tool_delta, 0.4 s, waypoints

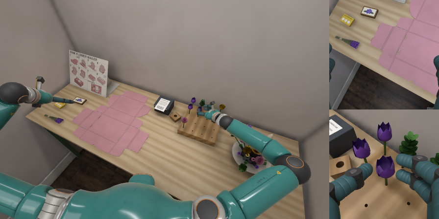R 227 733 618, -30 50 81, 94 -1 35, 29, tips 0 -23 144, 12 23 146, -12 23 146. L -539 512 502, -18 77 62, 97 23 -1, 126, tips 0 75 145, 12 -74 147, -12 -74 147. Base. Camera 898, -1 76 64, 100 2 0

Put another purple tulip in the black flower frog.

R483500532500500500507t500496501i500503501m500503501 L500500500 B500500500
